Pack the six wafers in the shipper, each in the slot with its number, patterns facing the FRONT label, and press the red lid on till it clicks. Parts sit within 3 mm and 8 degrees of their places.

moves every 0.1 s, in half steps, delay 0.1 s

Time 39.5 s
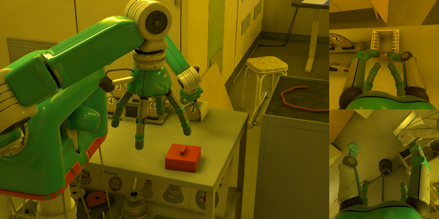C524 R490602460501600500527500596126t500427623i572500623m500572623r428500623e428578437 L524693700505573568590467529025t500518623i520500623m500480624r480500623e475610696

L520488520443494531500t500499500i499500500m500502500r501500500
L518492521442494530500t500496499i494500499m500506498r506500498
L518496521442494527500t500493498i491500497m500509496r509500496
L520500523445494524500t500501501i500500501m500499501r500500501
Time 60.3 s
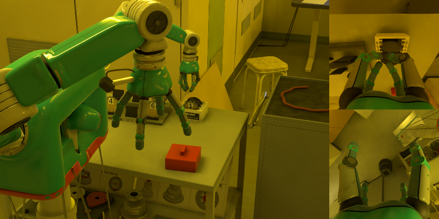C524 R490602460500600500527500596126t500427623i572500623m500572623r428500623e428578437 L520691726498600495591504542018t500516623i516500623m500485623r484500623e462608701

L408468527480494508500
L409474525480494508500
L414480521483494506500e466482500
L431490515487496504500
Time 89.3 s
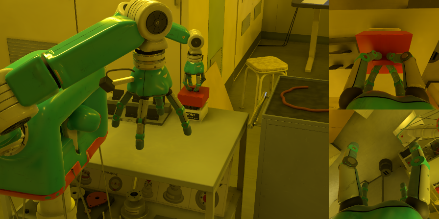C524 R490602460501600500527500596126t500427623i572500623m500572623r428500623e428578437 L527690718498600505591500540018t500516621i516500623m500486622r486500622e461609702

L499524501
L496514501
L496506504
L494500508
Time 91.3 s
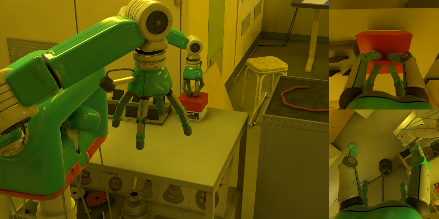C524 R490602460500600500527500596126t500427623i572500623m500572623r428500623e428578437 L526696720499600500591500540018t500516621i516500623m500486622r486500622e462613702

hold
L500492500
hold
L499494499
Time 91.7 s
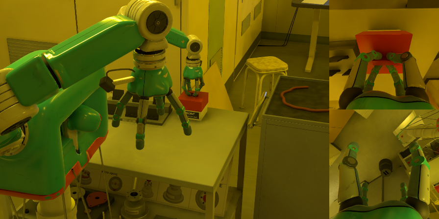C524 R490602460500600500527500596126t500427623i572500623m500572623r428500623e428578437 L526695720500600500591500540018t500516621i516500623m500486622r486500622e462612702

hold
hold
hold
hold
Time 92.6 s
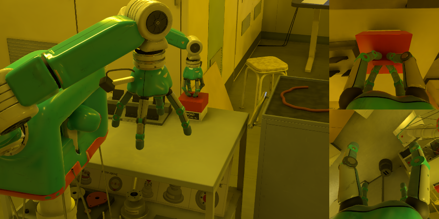C524 R490602460500600500527500596126t500427623i572500623m500572623r428500623e428578437 L526696720500600500591500540018t500517622i516500623m500485622r486500622e462613702

Lt500503500i503500500m500497500r497500500
Li503500500m500497500
Lt500502500r498500500
Li502500500
L497496500
L497486500
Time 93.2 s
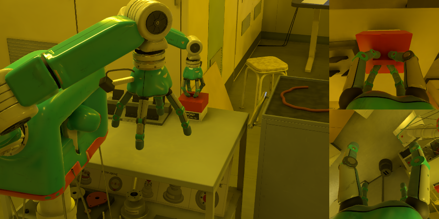C524 R490602460501600500527500596126t500427623i572500623m500572623r428500623e428578437 L526696720500600500591500540027t500521622i520500623m500481623r482500623e462613702

L500472500
L500450500
L497430500m500499500r499500500
L497424500i501500500m500497500r496500500
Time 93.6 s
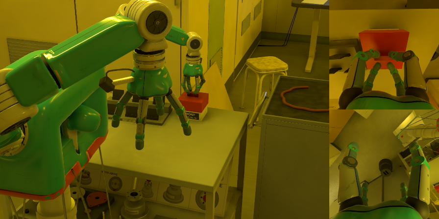C524 R490602460500600500527500596126t500427623i572500623m500572623r428500623e428578437 L526691720500600500591500540028t500522622i521500623m500481623r482500623e461609702

L497428500i502500500
L497444500t500501501m500497500r496500500
L499464501
L500482500t500501501
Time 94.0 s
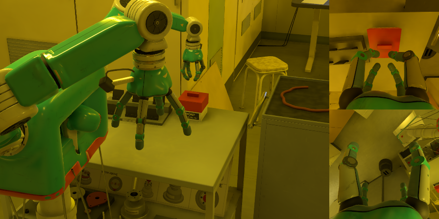C524 R490602460501600500527500596126t500427623i572500623m500572623r428500623e428578437 L526676720500600500591500540030t500522622i523500623m500478623r478500623e459602700

hold
hold
hold
hold
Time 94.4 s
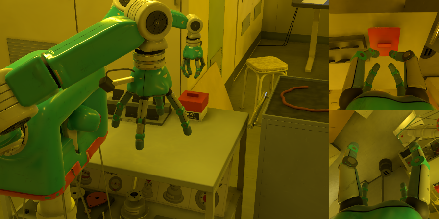C524 R490602460501600500527500596126t500427623i572500623m500572623r428500623e428578437 L526674720500600500591500540033t500523623i523500623m500477623r477500623e459601700

hold
hold
hold
hold
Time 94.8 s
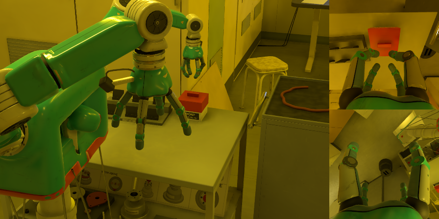C524 R490602460501600500527500596126t500427623i572500623m500572623r428500623e428578437 L526674720500600500591500541033t500523623i523500623m500477623r477500623e459601700

hold
hold
hold
hold
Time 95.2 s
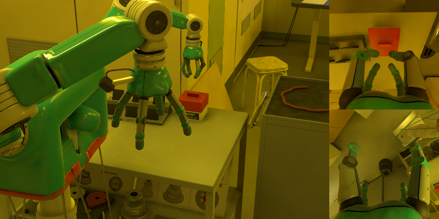C524 R490602460501600500527500596126t500427623i572500623m500572623r428500623e428578437 L526674720500600500591500541033t500523623i523500623m500477623r477500623e459601700

done
